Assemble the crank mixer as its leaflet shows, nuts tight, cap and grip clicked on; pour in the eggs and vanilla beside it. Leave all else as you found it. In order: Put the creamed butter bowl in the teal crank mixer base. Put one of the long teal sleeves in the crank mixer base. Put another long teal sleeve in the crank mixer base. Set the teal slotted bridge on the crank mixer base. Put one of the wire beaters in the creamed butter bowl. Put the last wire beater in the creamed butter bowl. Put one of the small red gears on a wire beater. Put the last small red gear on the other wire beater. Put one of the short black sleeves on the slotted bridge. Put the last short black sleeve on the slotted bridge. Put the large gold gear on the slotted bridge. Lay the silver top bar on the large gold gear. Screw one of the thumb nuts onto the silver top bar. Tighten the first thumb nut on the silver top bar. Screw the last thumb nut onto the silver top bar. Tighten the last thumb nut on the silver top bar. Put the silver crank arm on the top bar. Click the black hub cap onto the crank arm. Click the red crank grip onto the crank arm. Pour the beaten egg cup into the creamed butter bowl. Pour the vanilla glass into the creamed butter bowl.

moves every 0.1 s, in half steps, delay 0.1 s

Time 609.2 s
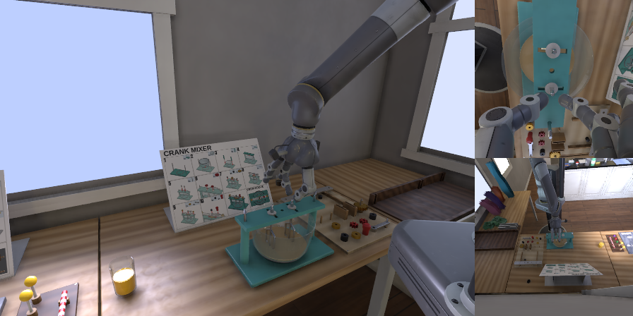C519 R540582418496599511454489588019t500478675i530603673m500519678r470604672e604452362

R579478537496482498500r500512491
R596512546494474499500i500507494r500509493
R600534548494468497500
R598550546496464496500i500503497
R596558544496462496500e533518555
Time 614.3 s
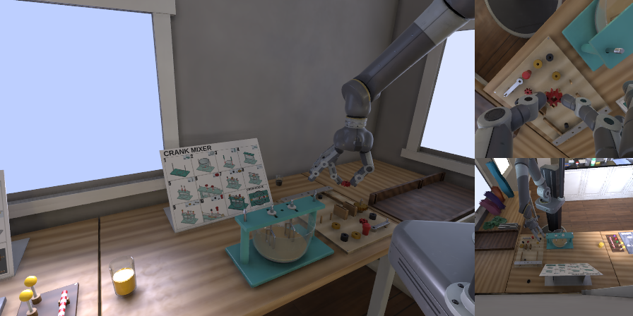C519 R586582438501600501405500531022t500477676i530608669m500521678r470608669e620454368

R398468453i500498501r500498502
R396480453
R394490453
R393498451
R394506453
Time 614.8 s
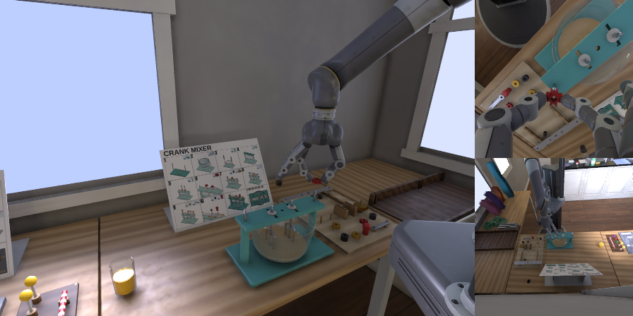C519 R556575425501600500405501532021t500476676i530606671m500521678r470606671e612452363

R396512453
R406518458
R420520463
R435518469
R452516478500498502500
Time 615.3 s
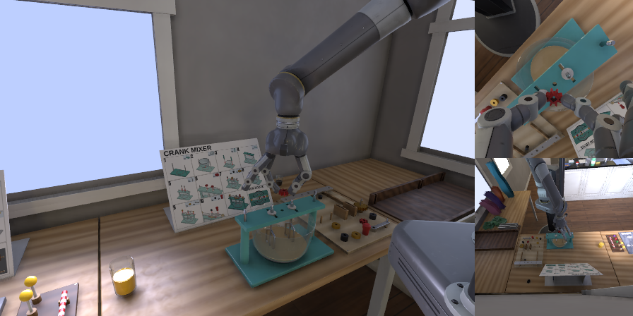C519 R529580412501600500405501531021t500476676i530606670m500521678r470606671e600457372

R469514485m500495499r500500499
R481512492t500503499i500501499m500496499r500501499
R492508497i500502499r500503498
R496504498i500503498
R498504498r500503498
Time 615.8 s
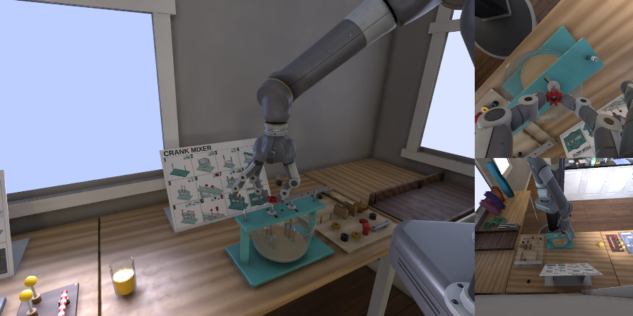C519 R523583410501600500405501531022t500476676i530608669m500522678r470608669e597459374

R500502500
hold
hold
hold
R502504500
R504508500500498500500i500501499
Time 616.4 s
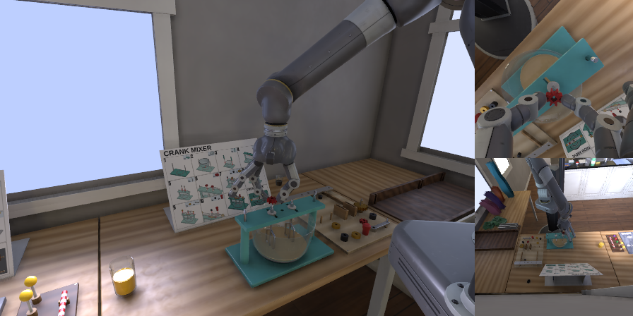C519 R523583410500600500405500531022t500476676i530609668m500522678r470610668e597459374

R504512500
R502514500
R500514500
R500514500
R500514498
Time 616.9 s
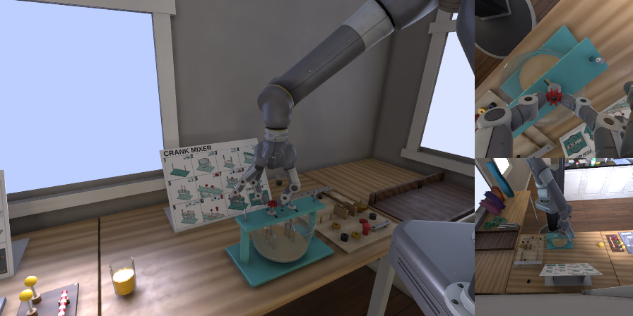C519 R524586410501600500405501530022t500476676i530610668m500522678r470610668e596460376

R500512498
R500508500
hold
hold
hold
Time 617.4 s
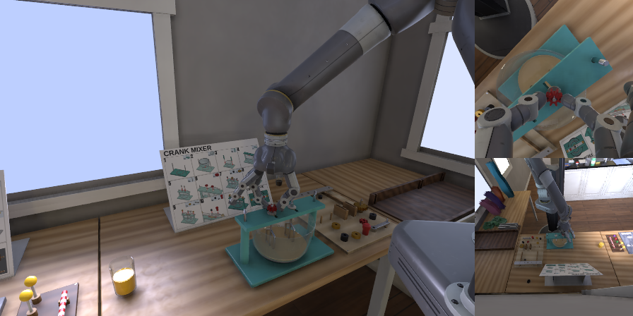C519 R524589410501600500405501530022t500476676i530610668m500522678r470610668e596461377

R500506500
R500512500
R500510500
R502506500
R502502500
hold
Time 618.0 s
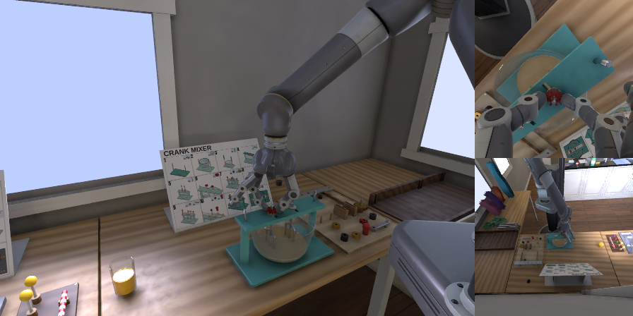C519 R524591410501600500405501530022t500476676i530610668m500522678r470610668e595461378

hold
Rt500501499m500498499
R500498500t500501500m500499500
R500496500t500499500m500502500
R500494500t500497500m500503500
R500478500
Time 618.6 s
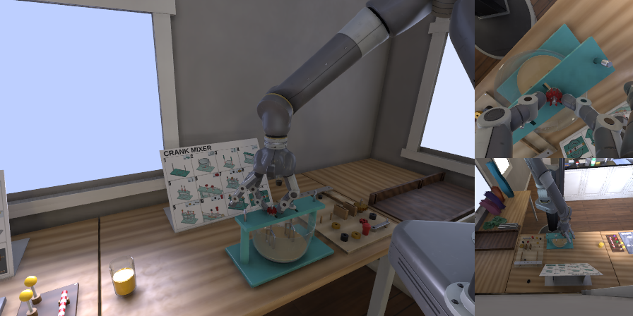C519 R524591410501600500405500530024t500476676i530610668m500522678r470610668e595461378

R504460502i500503498r500503498
R519444506500504500500i500509494r500509494
R538438517498512500500i500509494r500511492
R567454532498528500500i500509494r500509493
R594474544500544498500i500507495r500506495
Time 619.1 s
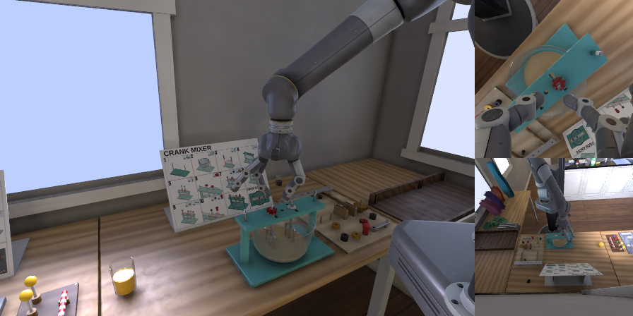C519 R530578413500600500407500537028t500473676i530618662m500525678r470619662e603455369

R609492549500550498500
R609504551500550500500i500502498r500503498
R609514551498550500500
R609520549498550498500i500502498
R607526549500550498500i500503497r500501499
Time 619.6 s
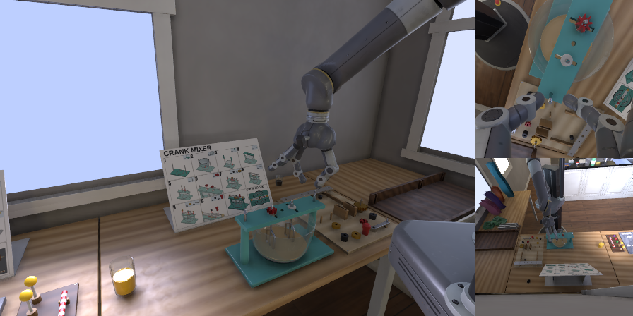C519 R557577425500600499431500572028t500473676i530622659m500525678r470624657e610452363

R605530549502548498500
R605534549502548498500e528508528
R602540547500548500500e529512536
R600548546500548500500e524516540
R596552546502550498500e524522544
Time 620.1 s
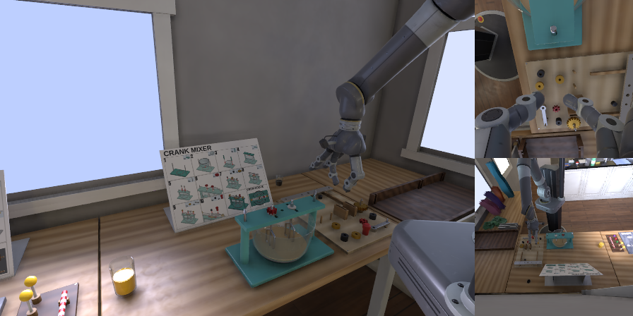C519 R589588440500600499477501597028t500473676i530622659m500525678r470623658e618455372

R592560544502550498500e524526550
R588570539502548500500e521532556
R573578534502546500500
R557580527502540498500
R534568517502524498500
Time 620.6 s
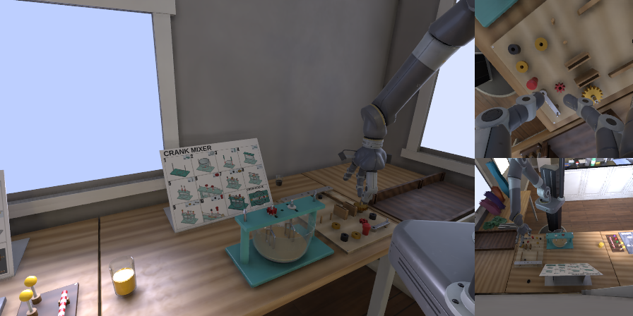C519 R613607451499600498524502597029t500473676i530622659m500525678r470623658e624465389

R515550509502508500500
R504530502
R500518500
R498510500
R500504500
